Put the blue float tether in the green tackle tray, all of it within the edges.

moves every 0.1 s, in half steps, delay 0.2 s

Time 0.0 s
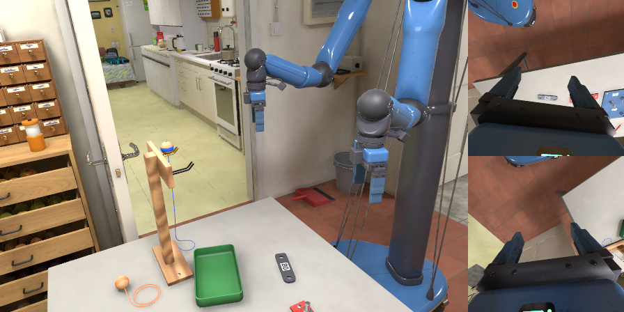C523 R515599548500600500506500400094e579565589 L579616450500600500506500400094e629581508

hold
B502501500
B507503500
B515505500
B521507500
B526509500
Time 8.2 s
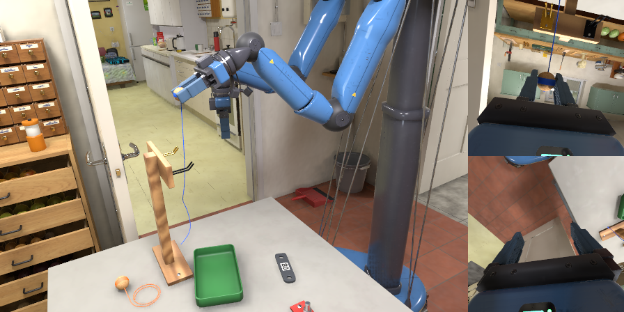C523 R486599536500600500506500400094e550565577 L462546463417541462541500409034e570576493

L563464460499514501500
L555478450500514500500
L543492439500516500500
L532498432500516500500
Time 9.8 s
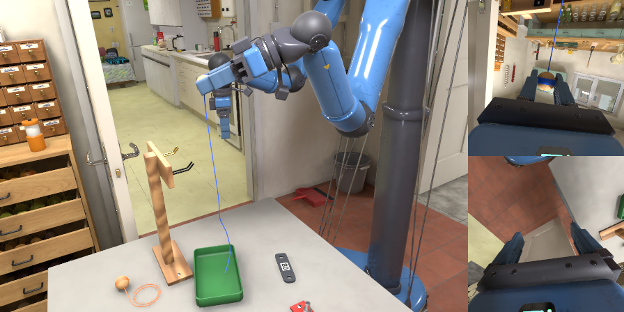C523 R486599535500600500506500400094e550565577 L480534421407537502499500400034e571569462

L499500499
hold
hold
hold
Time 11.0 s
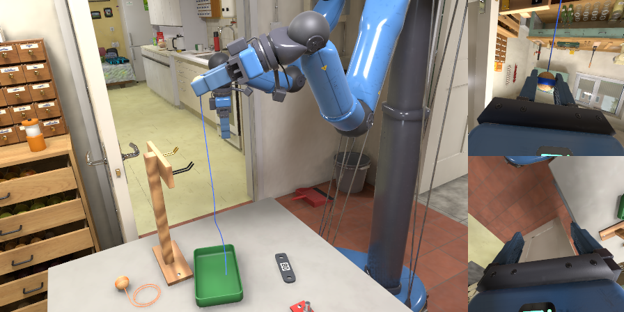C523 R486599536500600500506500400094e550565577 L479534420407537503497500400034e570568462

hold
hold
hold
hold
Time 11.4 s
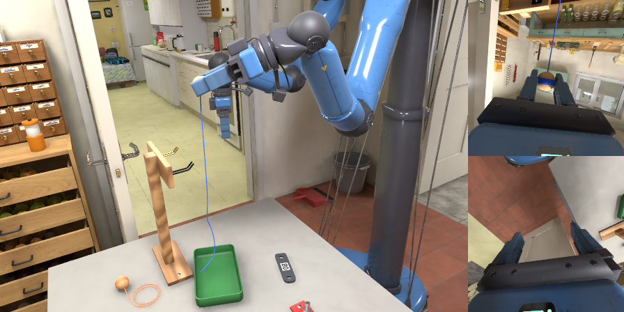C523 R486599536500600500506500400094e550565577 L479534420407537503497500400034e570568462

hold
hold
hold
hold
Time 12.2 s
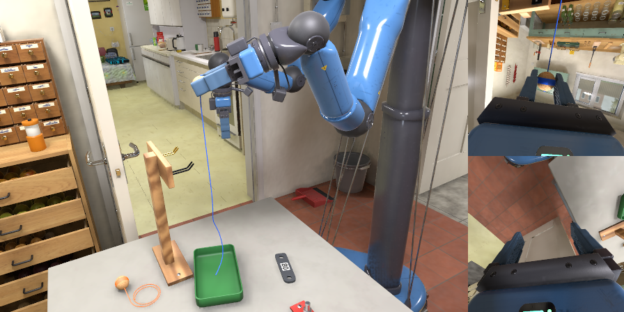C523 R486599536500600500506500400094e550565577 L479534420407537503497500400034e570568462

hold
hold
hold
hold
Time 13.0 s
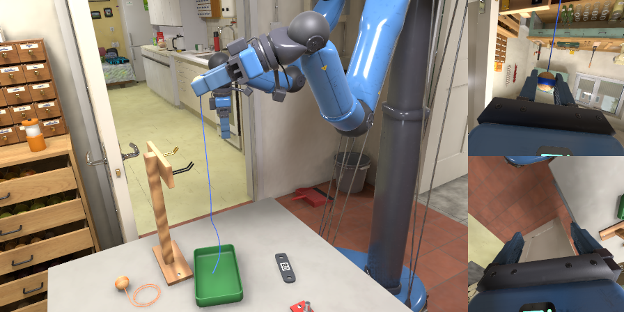C523 R486599536500600500506500400094e550565577 L479534420407537503497500400034e570568462

L500514500499500499500
L501532499498498496500
L503558500500492492500
L503578500499490489500
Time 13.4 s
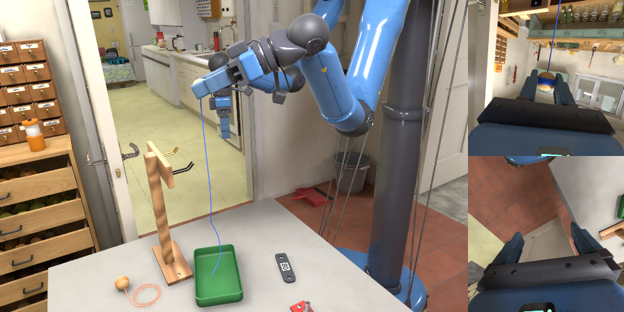C523 R486599536500600500506500400094e550565577 L479536420408538502498500400034e571569462

L504590498501488487500
L505592497501488487500
L504594498499488486500
L501596499501488484500
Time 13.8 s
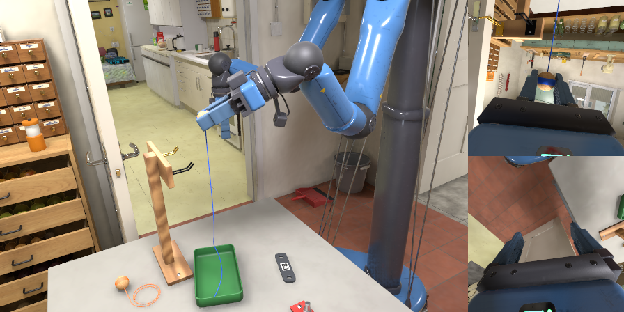C523 R486599536500600500506500400094e550565577 L480554419411546495506500400034e575573469

L500596497502488486500
L496594499502486486500
L490594502502486486500
L486594504504488487500
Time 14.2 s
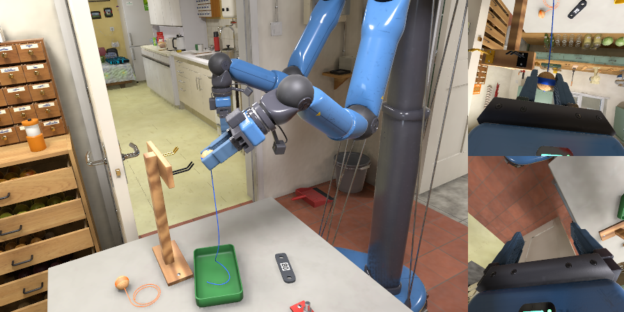C523 R486599536500600500506500400094e550565577 L480576419418555488515500401034e580576476

L481594507502488489500
L475594513504488487500
L474594517504488487500
L476592518504488487500
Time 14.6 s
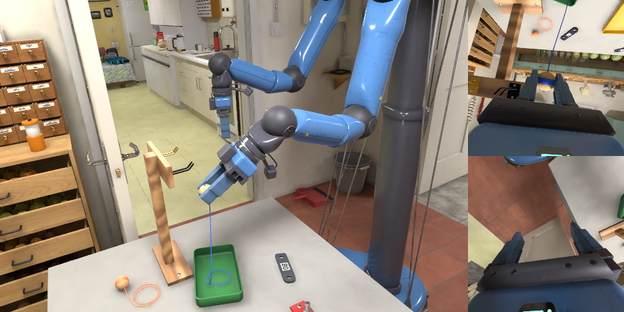C523 R486599536500600500506500400094e550565577 L476597420425564481524500403034e580577480

L480592522504488487500
L487592523504488487500
L497594521504488487500
L505594518506488487500
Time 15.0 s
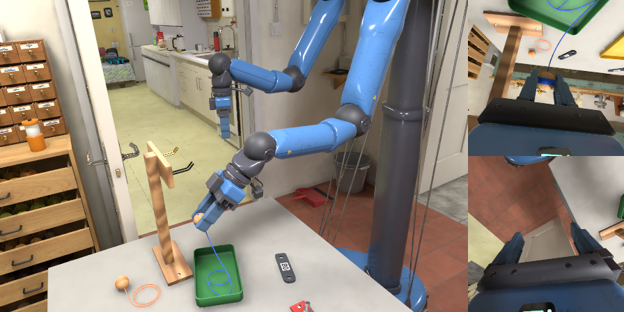C523 R486599536500600500506500400094e550565577 L471619424434572477533500406034e577577481

L512592513506488487500
L518588510505488488500
L519580506504488490500
L517568502505490491500
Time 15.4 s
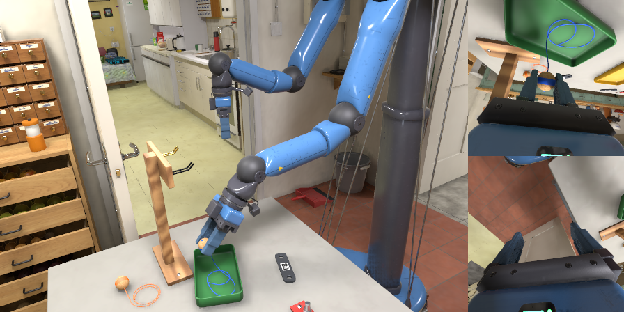C523 R486599536500600500506500400094e550565577 L473642428445579474543500410034e572575481

L514554499504494493500
L511542497503494494500
L508528497501496496500
L507516498503498497500
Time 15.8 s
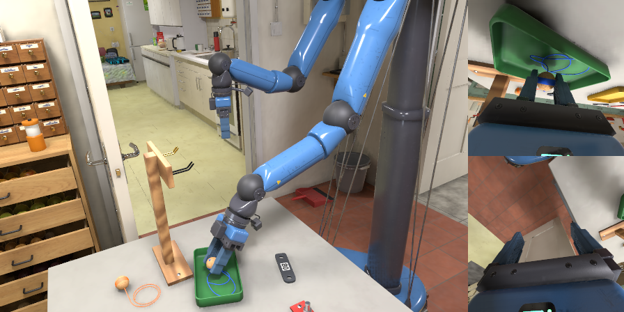C523 R486599536500600500506500400094e550565577 L475655428451583473548500412034e568573479

L503506500
hold
L501500501
hold
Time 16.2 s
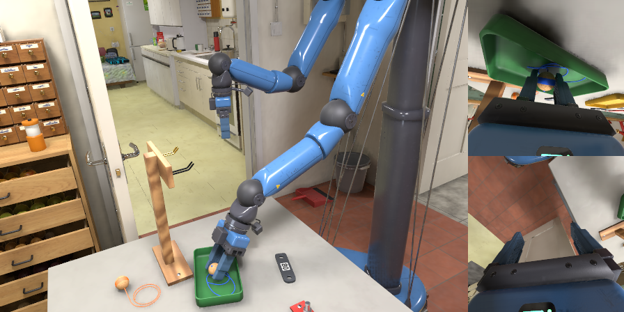C523 R486599536500600500506500400094e550565577 L476658428453584473549500413034e566572478

L500500500500500500517
L500500500
hold
hold
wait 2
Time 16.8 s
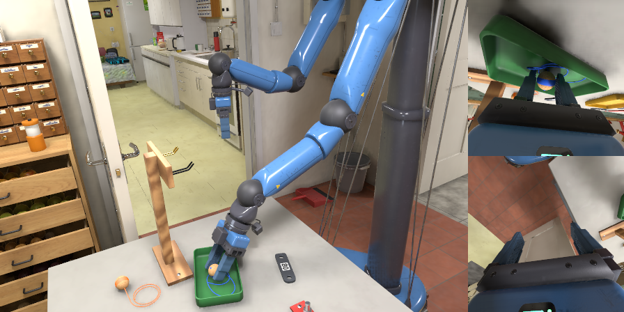C523 R486599536500600500506500400094e550565577 L476658428453584473549500413051e566572478

L501498501
L503488503
L506476503
L512454505
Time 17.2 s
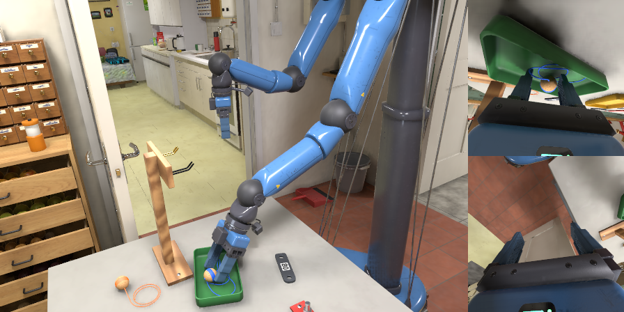C523 R486599536500600500506500400094e550565577 L476658428453584473549500413051e567572478

L518436510
L521420513
L523412513
L525408514
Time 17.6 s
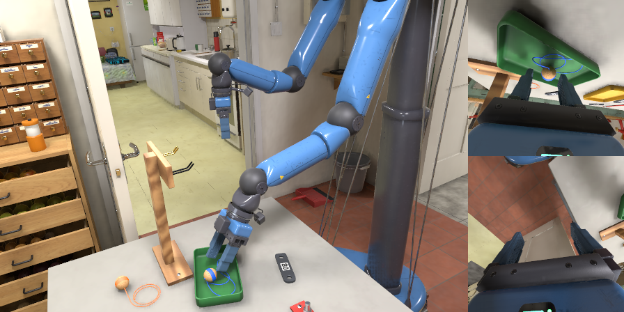C523 R486599535500600500506500400094e550565577 L479648429453584473549500413051e574576482

L523410513
L518432510
L510456507
L504478504
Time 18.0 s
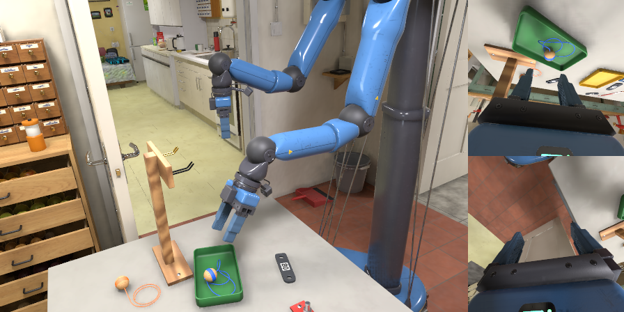C523 R486599536500600500506500400094e550565577 L485626433452584473549500413051e583579487

hold
hold
hold
hold
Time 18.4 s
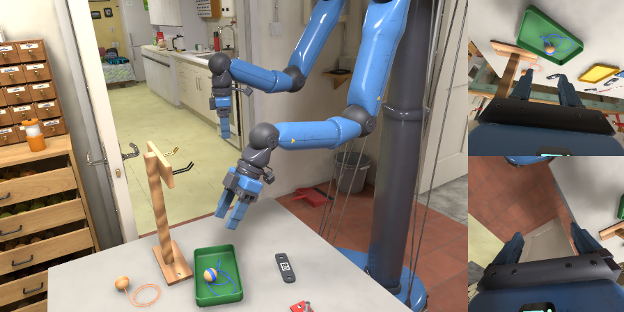C523 R486599536500600500506500400094e550565577 L486622433453584473549500413051e583579488

hold
hold
hold
hold
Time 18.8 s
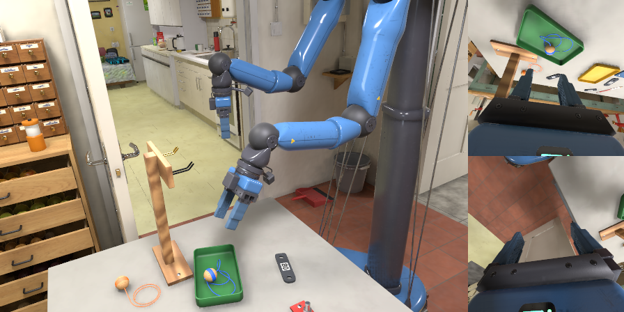C523 R486599536500600500506500400094e550565577 L486622433453584473549500413051e583579488

hold
hold
hold
hold
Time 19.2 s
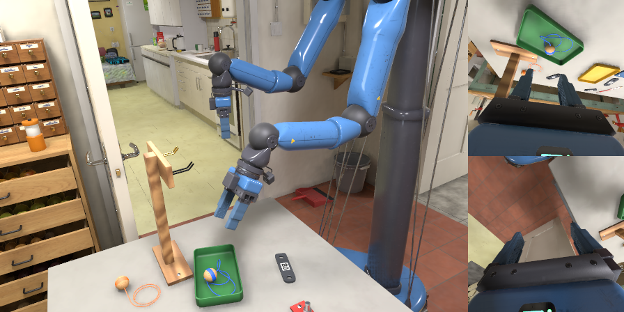C523 R486599536500600500506500400094e550565577 L486622433453584473549500413051e583579488

done
